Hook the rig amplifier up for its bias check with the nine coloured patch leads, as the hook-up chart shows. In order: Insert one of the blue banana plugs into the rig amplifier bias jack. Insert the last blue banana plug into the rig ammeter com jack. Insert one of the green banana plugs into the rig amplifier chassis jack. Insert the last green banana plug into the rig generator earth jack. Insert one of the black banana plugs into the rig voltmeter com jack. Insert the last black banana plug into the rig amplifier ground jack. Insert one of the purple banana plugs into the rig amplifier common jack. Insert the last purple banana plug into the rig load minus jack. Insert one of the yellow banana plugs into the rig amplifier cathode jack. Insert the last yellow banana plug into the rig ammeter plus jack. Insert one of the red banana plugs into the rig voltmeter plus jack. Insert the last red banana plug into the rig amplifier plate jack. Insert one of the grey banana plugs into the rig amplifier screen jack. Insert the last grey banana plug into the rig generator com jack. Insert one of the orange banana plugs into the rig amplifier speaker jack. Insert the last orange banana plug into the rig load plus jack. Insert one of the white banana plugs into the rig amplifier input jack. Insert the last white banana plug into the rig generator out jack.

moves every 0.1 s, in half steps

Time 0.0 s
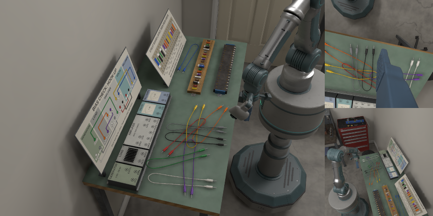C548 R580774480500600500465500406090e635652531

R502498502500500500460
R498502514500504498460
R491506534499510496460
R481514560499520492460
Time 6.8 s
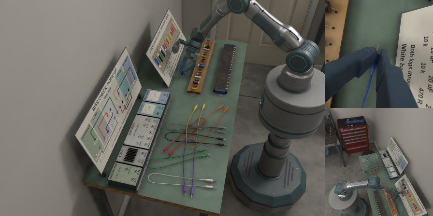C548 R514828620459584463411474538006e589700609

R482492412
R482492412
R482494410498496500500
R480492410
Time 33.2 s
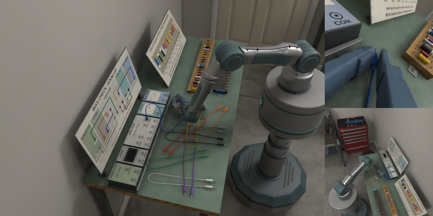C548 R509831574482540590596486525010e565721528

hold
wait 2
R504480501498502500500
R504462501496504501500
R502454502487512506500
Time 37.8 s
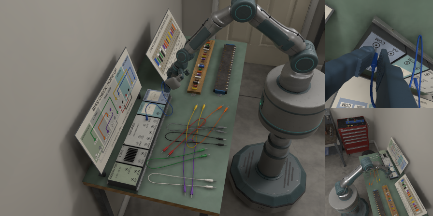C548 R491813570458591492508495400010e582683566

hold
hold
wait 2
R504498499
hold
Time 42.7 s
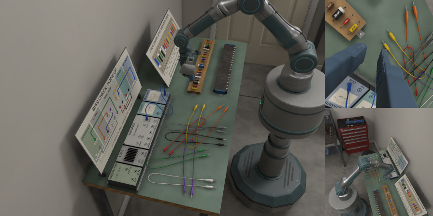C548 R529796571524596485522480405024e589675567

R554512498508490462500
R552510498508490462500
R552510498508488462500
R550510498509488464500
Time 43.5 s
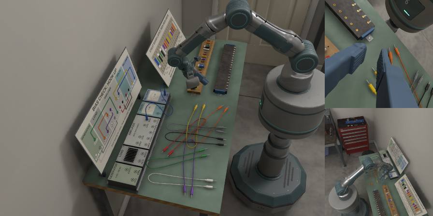C548 R548801570568573504526481405024e576690562

R544508497513490466500
R542510498513490466500
R538510498513490466500
R538510498513490468500
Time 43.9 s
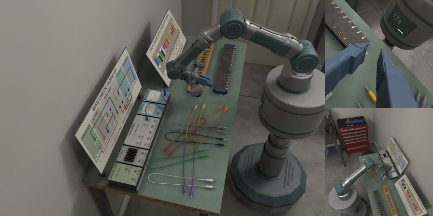C548 R556803569583554516529483406024e570699558

R534506497514490472500
R528504498511492478500
R518502499506494485500
hold
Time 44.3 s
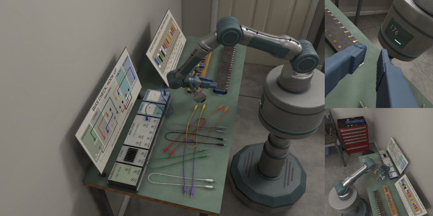C548 R560805569588541523532485406024e567706554

hold
hold
B500502500
B499509500
B498520500
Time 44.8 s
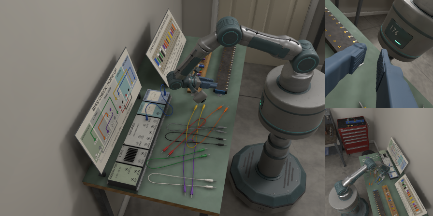C548 R560805568588541523531485406024e566707553

R502498498502500500500 B497531500
B497541500
B496550501
B495558501
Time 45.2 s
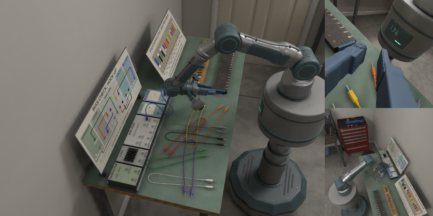C548 R556805553589540523531485406024e562707538

B494564501
B494569500
B494572501
B494573501
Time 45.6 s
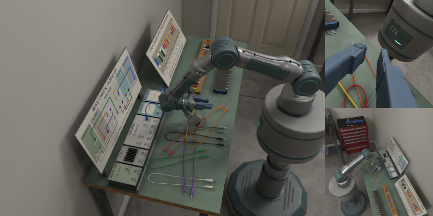C548 R549805526588540524532486406024e555707511

B494572501
B494570500
B495565501
B495559501
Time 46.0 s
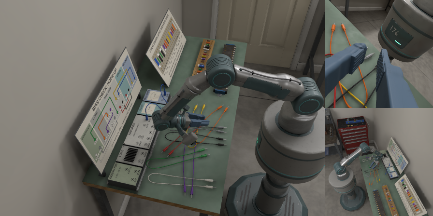C548 R541805499588540524532486406024e547707484

B495552501
B496544500
B497534500
B498522500
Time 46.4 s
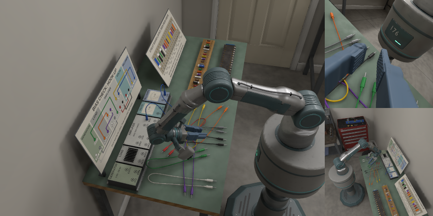C548 R536805481588540524532486406024e542707466

B499511500
hold
hold
hold
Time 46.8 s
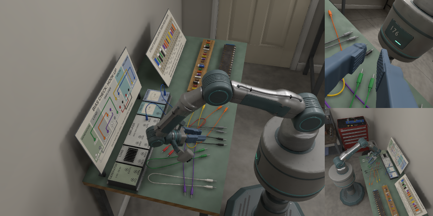C548 R536805479588540524532485406024e542707464

hold
R500518500500500500508
R500540502
R498570502
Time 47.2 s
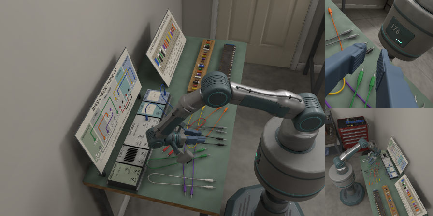C548 R535808478588540524532486406024e540710463

R496584503
R496580503
R498558502
R500530502
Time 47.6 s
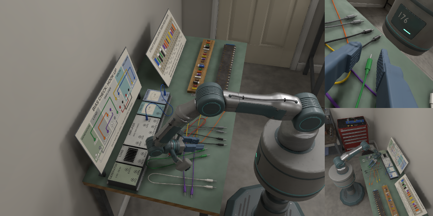C548 R534823478589539524532485406032e536724464

hold
hold
hold
R507506503498500502487
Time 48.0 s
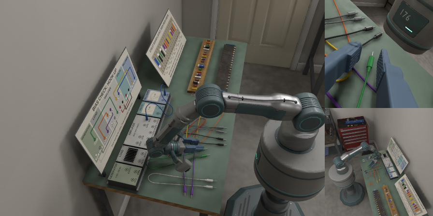C548 R534825479589540524532486406032e536725464

R512514502498502502486
R513520504
R509520503
R505516503500500500500
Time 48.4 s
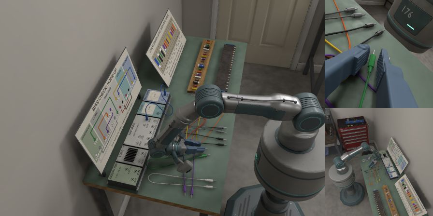C548 R536829479589541523531485406018e535726464

R503510504500500500497
R503506506
R503506504
hold
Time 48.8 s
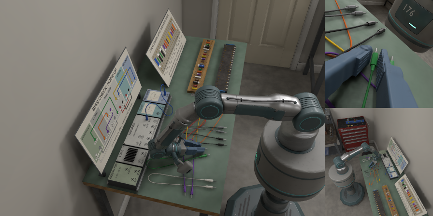C548 R536831480589540523531485406013e535728465

R504504501500500500486
hold
R504504499
hold
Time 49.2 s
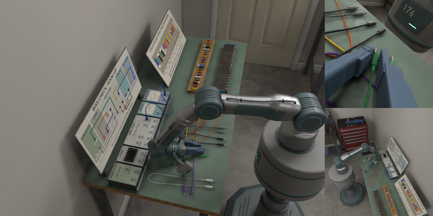C548 R536831480589540523531486406010e535729465

hold
hold
R502484500497502507500
R498462502496504511500
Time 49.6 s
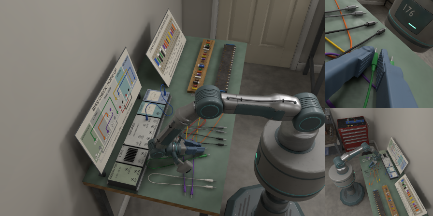C548 R535829480588542522531485406010e535727465

R497436507491508522500
R495426509490512530500
R489426510489514536500
R481434511489514536500
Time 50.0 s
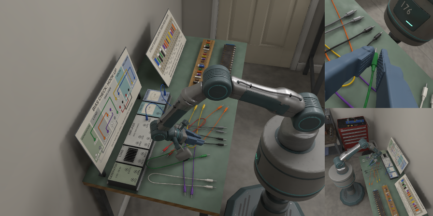C548 R533816481579561512526485405010e542706469

R472444512491514536500
R466452515494514537500
R460460516494514537500
R456464517494514537500
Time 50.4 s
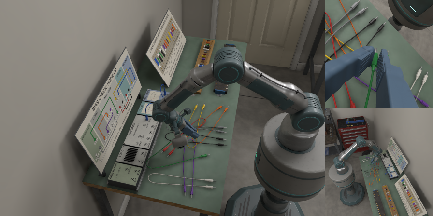C548 R526807484561579502521486403010e552690474

R450470520496514539500
R448476520496514539500
R446478520496514539500
R444478519498514539500
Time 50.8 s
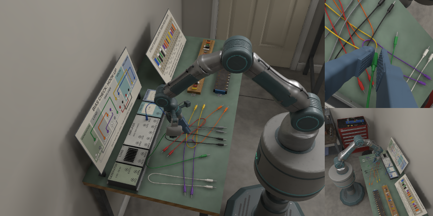C548 R514802488538592494514488402009e560681478

R442478519498514539500
R440478519498514539500
R439478522500514538500
R437478522500514540500
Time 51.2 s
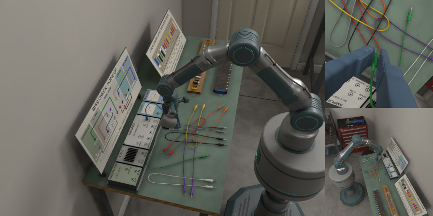C548 R502798492512599491507490401009e566675480

R434478520502514540500
R430478521502516540500
R428480521504516538500
R426484521504514538500
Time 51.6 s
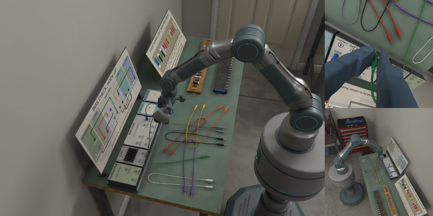C548 R489795496488599492500492400009e570672482

R420498522504514540500
R420518520506516538500
R438556516505516530500
R459582508503514522500
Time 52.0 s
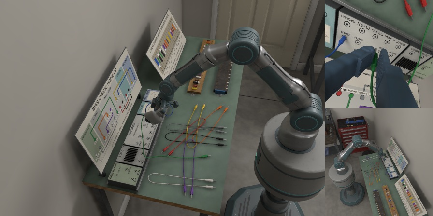C548 R473801500463593498490494401009e566675483

R481584505502510512500
R492564501
R500534498
R502512498
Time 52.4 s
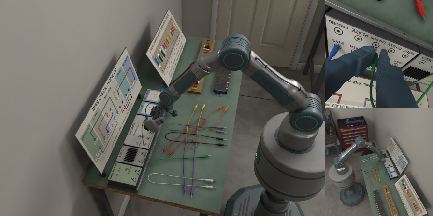C548 R471813501460592500486494401009e559683484

hold
hold
hold
hold
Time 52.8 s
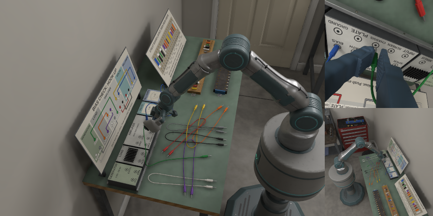C548 R471813501460592500487494401009e559683484

R502498500
R502498498
hold
hold
hold
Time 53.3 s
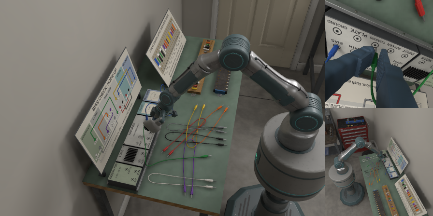C548 R470813500460592500487494401009e559683484

R500502502500500502500
R501506504
R503510504
R502512502
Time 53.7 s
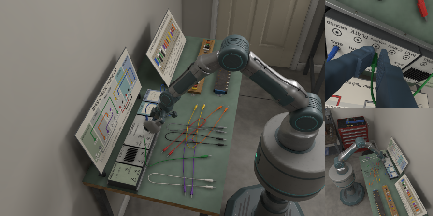C548 R470814501459591500487495401009e558684485

R502514500
R502516500
R502518500
R502522500
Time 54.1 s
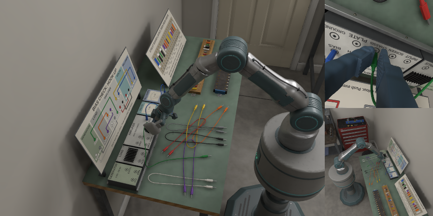C548 R470818501459591501487495401009e557686485

R500524500500500500500
R500524498
R502524498
hold
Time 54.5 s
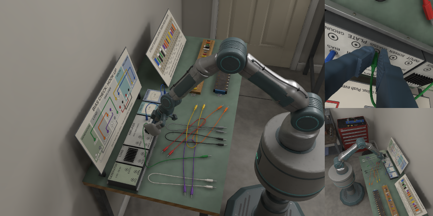C548 R470819501457590502486495401009e556687485

R506512497
R508504497
hold
R506502499
